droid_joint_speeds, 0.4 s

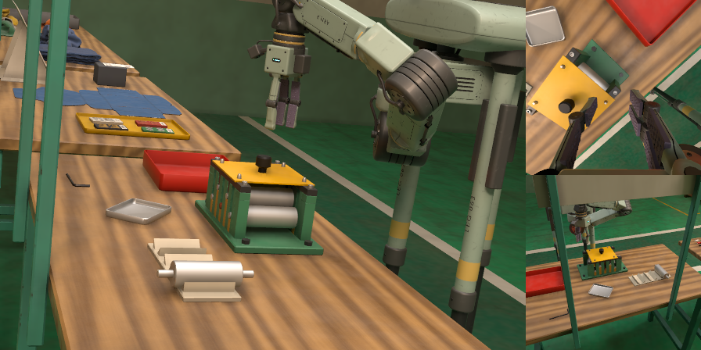R joints -65 110 50 128 48 105 -24, 498 -36 204, 0 0 -100, -78 -63 1, 52. Torso joints 618. Base. Camera 1210 1563 474, -39 -90 -22, -92 37 13

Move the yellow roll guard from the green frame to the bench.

[-0.39, 0.08, 0.24, -0.24, 0.16, -0.06, -0.56, 0.57, 0.000, 0.000, 0.000, 0.000]
